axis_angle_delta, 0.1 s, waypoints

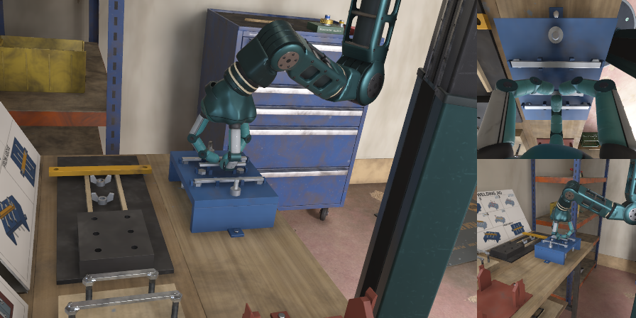R 307 186 75, 0 0 -100, -100 6 0, 12, tips 0 -14 136, 12 7 136, -13 8 136. Base. Camera 213 987 442, 7 -91 -40, -98 -14 13

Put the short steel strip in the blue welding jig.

position: -0.1 0.1 -0.5; rotation: -0.85 0.52 0.03 0.5; gripper: 0.8; thumb: 0.0 0.1 0.0; index: -0.2 -0.1 -0.1; middle: 0.3 -0.2 -0.2
base: 0.0 0.0 0.0
